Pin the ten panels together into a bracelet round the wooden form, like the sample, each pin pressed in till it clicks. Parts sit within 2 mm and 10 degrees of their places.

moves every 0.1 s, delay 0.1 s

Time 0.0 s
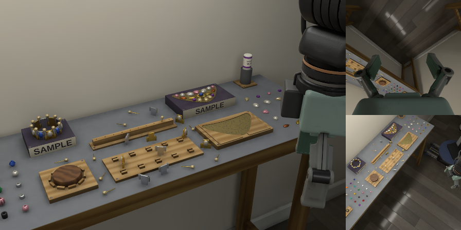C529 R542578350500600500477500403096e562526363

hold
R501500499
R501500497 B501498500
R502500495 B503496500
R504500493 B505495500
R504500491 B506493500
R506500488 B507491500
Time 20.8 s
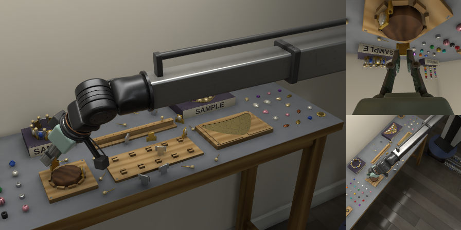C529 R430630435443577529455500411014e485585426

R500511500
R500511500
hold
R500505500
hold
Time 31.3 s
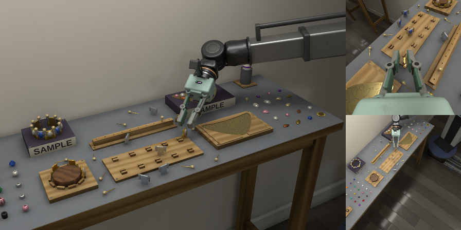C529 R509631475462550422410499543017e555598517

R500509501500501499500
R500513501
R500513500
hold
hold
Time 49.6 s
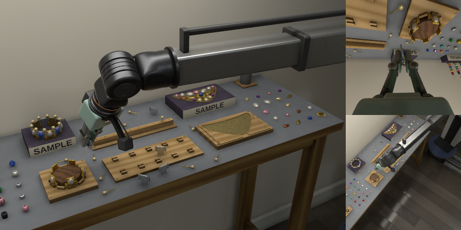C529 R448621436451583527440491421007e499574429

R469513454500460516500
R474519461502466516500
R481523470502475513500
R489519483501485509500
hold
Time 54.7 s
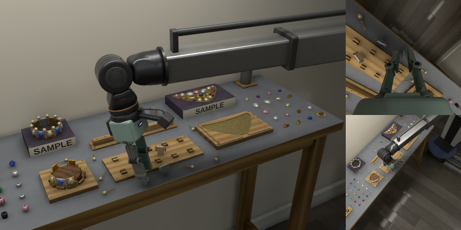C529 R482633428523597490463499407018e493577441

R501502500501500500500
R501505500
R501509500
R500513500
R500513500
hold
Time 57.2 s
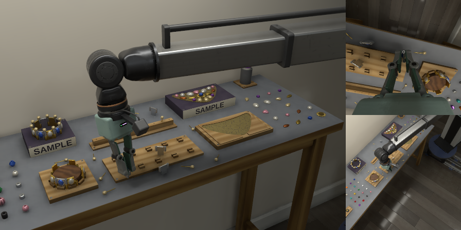C529 R471631427512598486419501442008e488575442

R469496499499543502500
R469497499498543501500
R469497499497543501500
R469498498495543501500
R470498498495542501500
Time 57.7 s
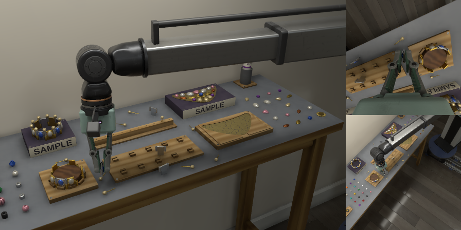C529 R457630427499598481400499501008e482574445

R474500498495537500500
R479502499495529500500
R487502499497518500500
hold
hold
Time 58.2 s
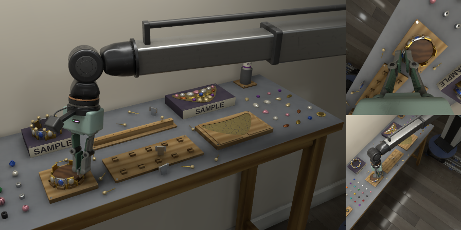C529 R448630426489597477410500544008e479575445

hold
hold
R500501500499500499500
R499503500498501498500
R499506500
R499507500
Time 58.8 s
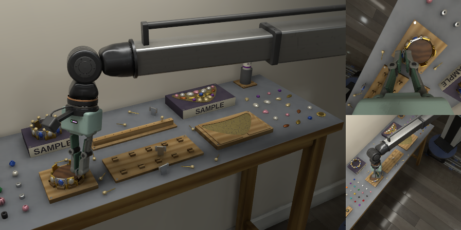C529 R448631426490597476411502545008e478575446

R498506501
R497504502
hold
hold
R500502500
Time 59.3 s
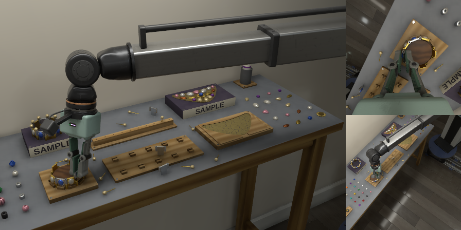C529 R447633426490596476411502546008e477577446

R500503500
hold
hold
hold
R500500500500500499506
hold
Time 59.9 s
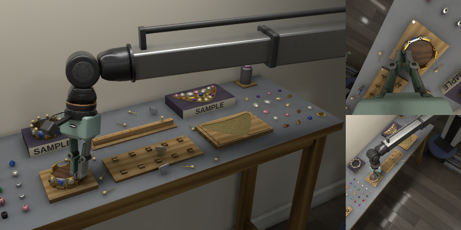C529 R447633426490596476411503546008e477578446

hold
hold
hold
hold
R500492500
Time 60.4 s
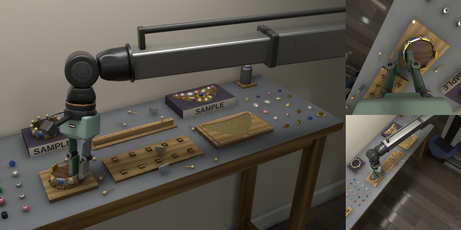C529 R447633426491597476411503546014e476578446

R503485501503498501500
R517483504512490504500
R533488507523480506523
R545494509531473507500
R549498510535470507500
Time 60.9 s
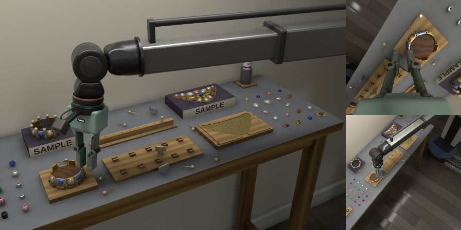C529 R455628428488599494405490528030e486572439

R550500511537470506500
R550501511537470506500
R550502510537470504500
R550503511538471503500
R550504511539472502500
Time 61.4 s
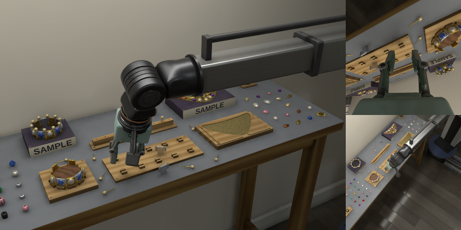C529 R476629433473589537405481476037e515578422

R549505511538473502500
R542506510533477501500
R534506508527482500500
R521505505517489500500
R510503502
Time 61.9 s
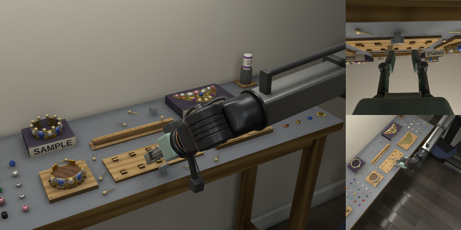C529 R493631437456566561418499443037e540591414

hold
R500500500501500500500
hold
R500500500
hold
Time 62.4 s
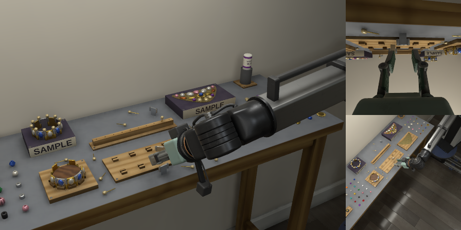C529 R494632437455564563419500442037e541592414

R500502500
R500505500
R500509500
R500513500
R500513500
hold
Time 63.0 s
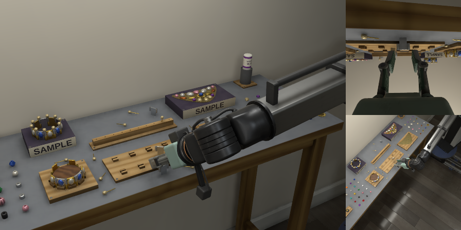C529 R494635437455564563419500442037e541596414

R500504500
hold
R500500500500500500485
hold
R500500500
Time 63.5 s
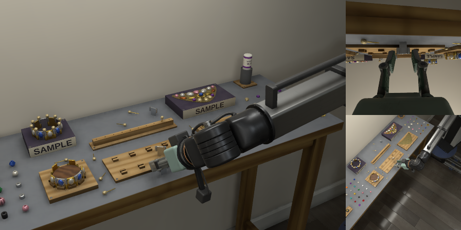C529 R494636437455564563419500442027e541597414

hold
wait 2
R500492500
R496484499500498499500
R478476497497488494500
R457474495495477489500
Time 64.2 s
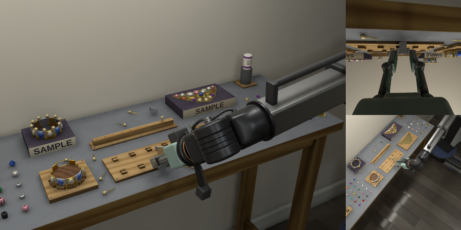C529 R492632437454565560421502439027e540592414

R440477493493468487500
R432483491492464488500
R429487491493462492500
R428491491493462496500
R428494491494463502500
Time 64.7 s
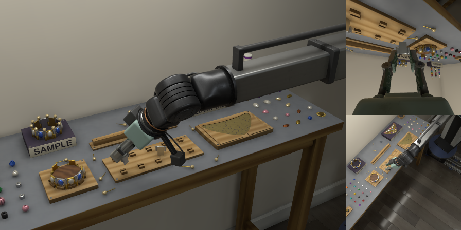C529 R465625433444578527461504408027e520580427

R428497491496464506500
R429501490497466511500
R431504490499469514500
R441510492500475514500
R455513494500482513500
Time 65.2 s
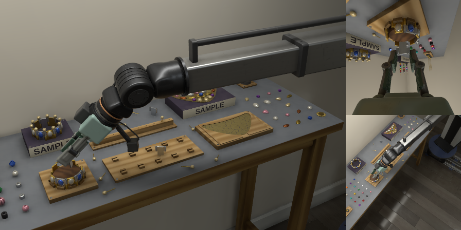C529 R435625429429570494507499400027e500584440

R473511497500490508500
R488507498
hold
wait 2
R500502500501500500500
R500504500502501500500
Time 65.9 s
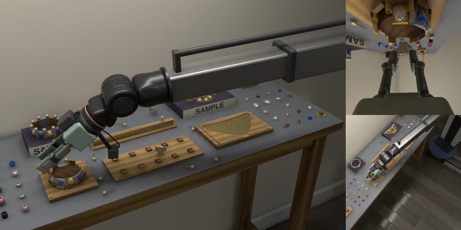C529 R429628428425565488516500401027e495589442

R500507500
R500509499
R502507500
R503505500500500499500
hold
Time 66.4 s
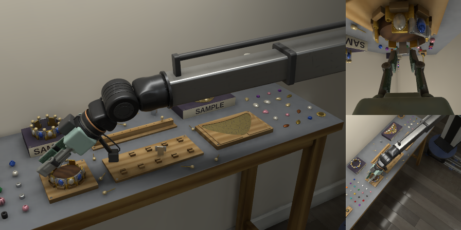C529 R429631428425565490515501401027e496592441

R502502500
R501502500
R501503500
hold
hold
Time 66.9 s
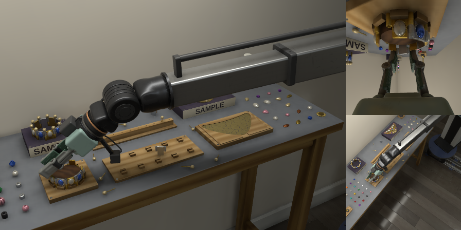C529 R430632428425565489515501401027e496592442

hold
hold
R500500500500500500510
R500500500500500500506
hold
hold
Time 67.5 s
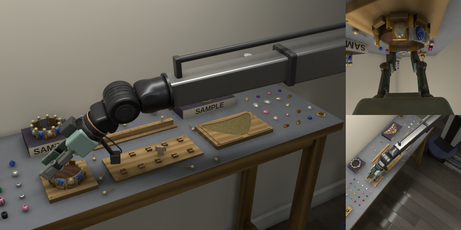C529 R430632428425565489515501401037e496592441

hold
hold
hold
hold
R500493500
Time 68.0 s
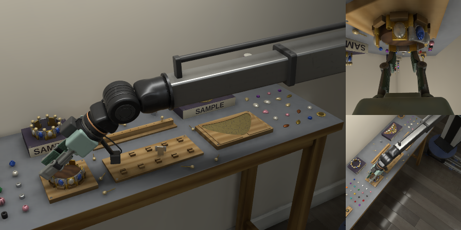C529 R430632428425565489515501401033e496592441

R503486502
R521485509500502499500
R541489517500503499500
R558494523500504498500
R565498526499505498484
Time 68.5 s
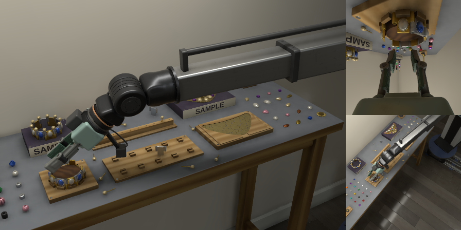C529 R438628432425566491513501401033e507588445

R567501527499505497500
R567503528500506497500
R567503527500506497500
R567503527500506498500
R567504527500505498500
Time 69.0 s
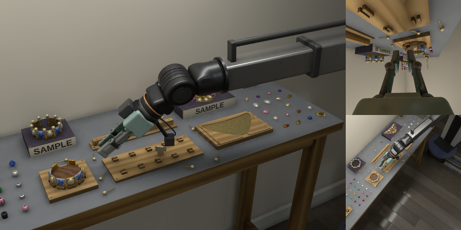C529 R466628443427569496505500400017e534587453

R566505527500505498500
R557506523500505498500
R545507518500504498500
R527505511
R513503505
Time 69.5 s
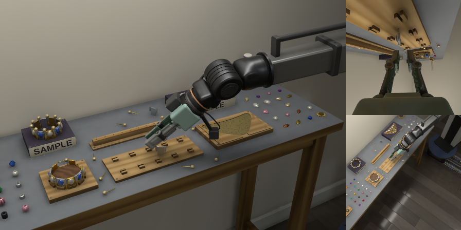C529 R490630453429570501498500400017e555588460

hold
hold
hold
R499503500501501500500
R499507500
R500512500
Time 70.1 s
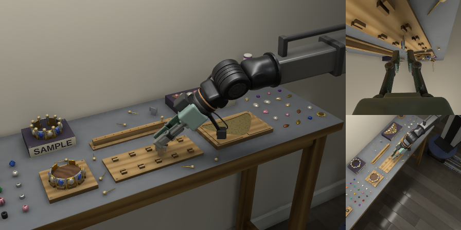C529 R492631454429571502498500400017e556589460

R500514500500501500500
R500510500
hold
R500502500
hold
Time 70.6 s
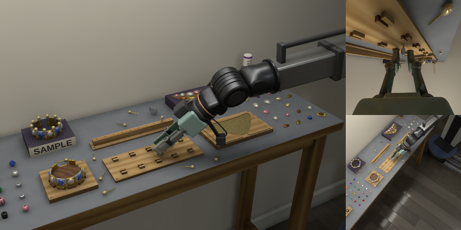C529 R492635454429571503497501400017e556592459

R500501500500500500489
R500500500
hold
hold
hold
R500500500500500500497
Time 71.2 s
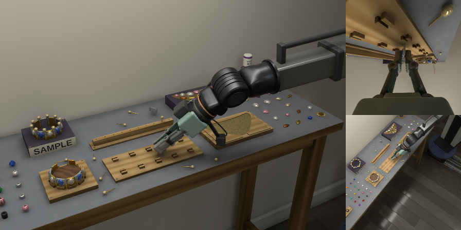C529 R492635454429571503497501400007e556592459

hold
hold
R499490500
R495479499500499500500
R477468494502494499500
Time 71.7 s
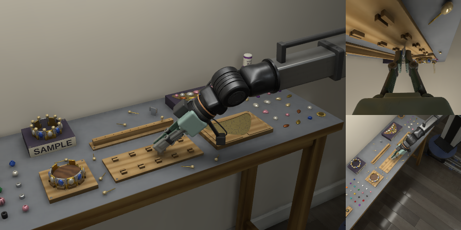C529 R492633454429571503497501400007e556590459

R455465488504488499500
R435471483505484498500
R425479480505481499500
R421489480505480500500
R420496479505479502500
